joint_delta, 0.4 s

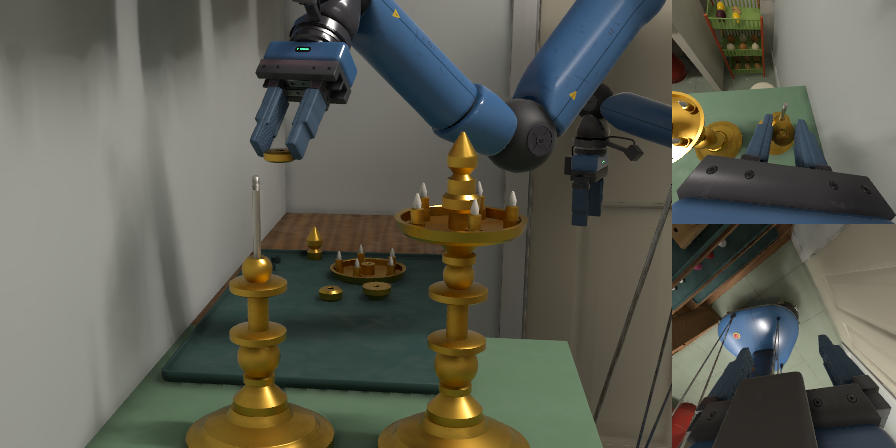R joints 0 -26 132 0 -106 0, 272 -215 843, 0 0 -100, 0 -100 0, 94. L joints 54 33 99 -27 -94 -151, 352 770 1098, -6 70 -71, 100 9 0, 32. Torso joints 693. Base. Camera -180 1589 1230, 48 -85 -22, -87 -49 0

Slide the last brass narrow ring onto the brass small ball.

L505518475496505505490 B500500500
